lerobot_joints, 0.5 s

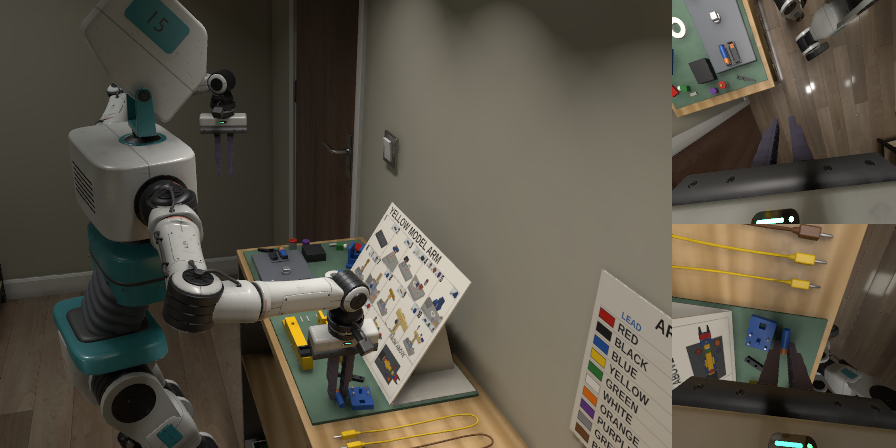R joints 98 109 -111 111 -88 75 107, 274 -501 829, 5 16 -99, -96 27 0, 13. L joints 114 66 -96 113 105 -101 114, 393 309 1027, 0 0 -100, -91 40 0, 18. Torso joints 340. Base. Camera -361 -1463 1706, 50 77 -40, 85 -53 3
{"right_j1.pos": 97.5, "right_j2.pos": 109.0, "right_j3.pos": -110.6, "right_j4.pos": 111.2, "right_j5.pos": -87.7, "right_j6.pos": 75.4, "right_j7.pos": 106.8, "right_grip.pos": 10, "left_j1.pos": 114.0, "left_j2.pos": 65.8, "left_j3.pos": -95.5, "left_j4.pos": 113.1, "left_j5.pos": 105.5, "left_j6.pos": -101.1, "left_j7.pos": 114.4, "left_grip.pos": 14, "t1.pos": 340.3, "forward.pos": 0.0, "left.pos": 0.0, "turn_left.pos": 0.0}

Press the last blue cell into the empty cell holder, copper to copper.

{"right_j1.pos": 97.7, "right_j2.pos": 99.8, "right_j3.pos": -102.3, "right_j4.pos": 120.1, "right_j5.pos": -87.8, "right_j6.pos": 82.2, "right_j7.pos": 100.5, "right_grip.pos": 0, "left_j1.pos": 114.0, "left_j2.pos": 65.9, "left_j3.pos": -95.5, "left_j4.pos": 113.2, "left_j5.pos": 105.5, "left_j6.pos": -101.1, "left_j7.pos": 114.5, "left_grip.pos": 14, "t1.pos": 340.4, "forward.pos": 0.0, "left.pos": 0.0, "turn_left.pos": 0.0}
